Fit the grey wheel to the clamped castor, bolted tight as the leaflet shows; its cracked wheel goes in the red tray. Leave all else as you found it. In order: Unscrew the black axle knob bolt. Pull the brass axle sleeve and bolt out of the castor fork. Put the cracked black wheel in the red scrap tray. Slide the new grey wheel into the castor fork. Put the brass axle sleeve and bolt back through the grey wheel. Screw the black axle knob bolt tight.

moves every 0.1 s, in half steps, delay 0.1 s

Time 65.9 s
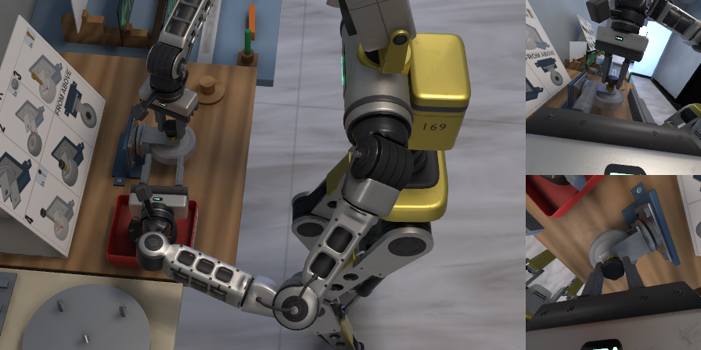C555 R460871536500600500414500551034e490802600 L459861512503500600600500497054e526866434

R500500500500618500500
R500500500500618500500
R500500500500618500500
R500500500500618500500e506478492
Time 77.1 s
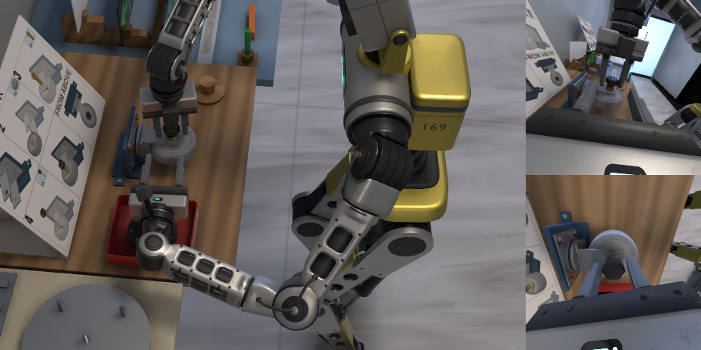C555 R460871536500600500597500523044e493792595 L459861512503500600600500497054e526866434

R500500500500382500500
R500500500499382502500
R500500500499382502500
R500500500500382500500
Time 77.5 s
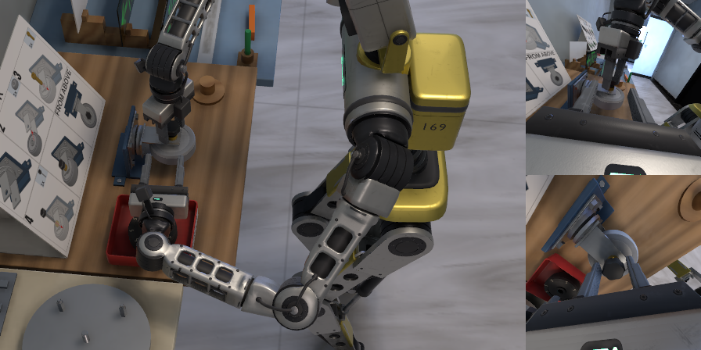C555 R460871536500600500546500589044e491797598 L459861512503500600600500497054e526866434

R500500500500382500500
R500500500500382500500
R500500500500382500500e498510503
R500500500500382500500
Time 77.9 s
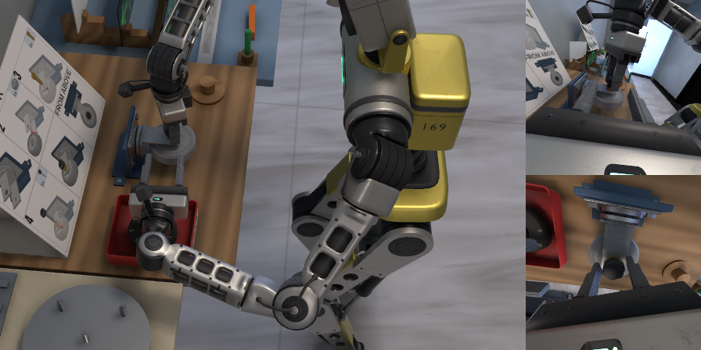C555 R460871536500600500459500591044e490801599 L459861512503500600600500497054e526866434

R500500500500382500500
R500502500500382500500
R500500500500382500500
R500500500500382500500
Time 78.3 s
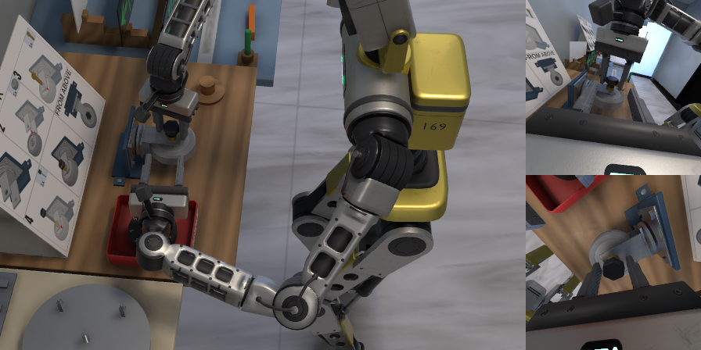C555 R460871536500600500403500524044e490804600 L459861512503500600600500497054e526866434

R500500500500382500500
R499500502500384500500e501504503
R500500500500384500500
R501500498500382500500
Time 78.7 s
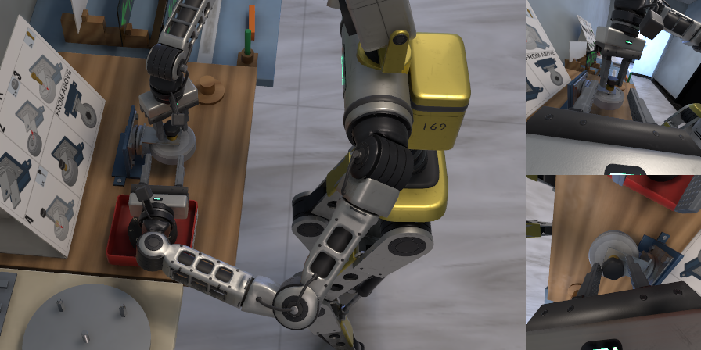C555 R460871536500600500420500439044e490806601 L459861512503500600600500497054e526866434

R500500500498382499500
R500500500500382500500
R500500500500382500500
R500500500500382500500
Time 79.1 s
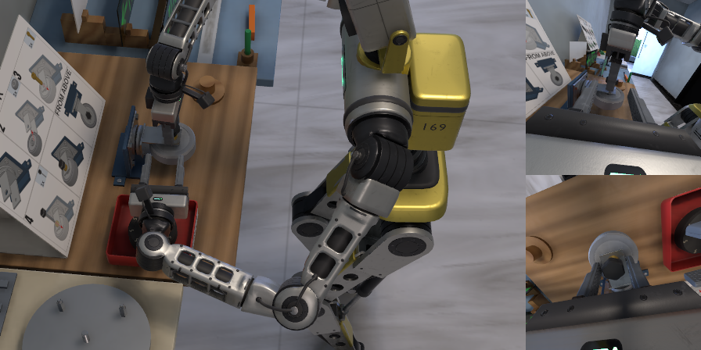C555 R460871536500600500498500400044e489809601 L459861512503500600600500497054e526866434

R500500500500390500500e500500500
R500500500500432500500
hold
hold
